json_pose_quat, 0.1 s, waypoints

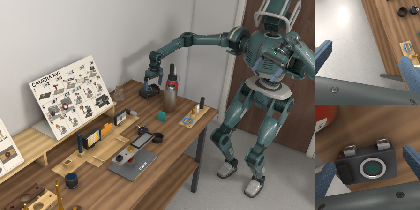R 512 -485 88, -1 -4 -100, 100 -3 -1, 110. L 446 194 426, 62 -16 -77, -25 -97 1, 110. Base. Camera 1828 841 1120, -61 -59 -53, -72 69 5
{"right": {"position": [0.512, -0.485, 0.088], "rotation": [0.010, 0.717, 0.696, -0.017], "gripper": 0.110}, "left": {"position": [0.446, 0.194, 0.426], "rotation": [0.046, 0.932, -0.117, 0.339], "gripper": 0.110}, "base": [0.000, 0.000, 0.000]}

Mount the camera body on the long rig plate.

{"right": {"position": [0.510, -0.483, 0.073], "rotation": [0.010, 0.719, 0.695, -0.013]}, "left": {"position": [0.446, 0.193, 0.425], "rotation": [0.049, 0.932, -0.121, 0.339]}, "base": [0.000, 0.000, 0.001]}
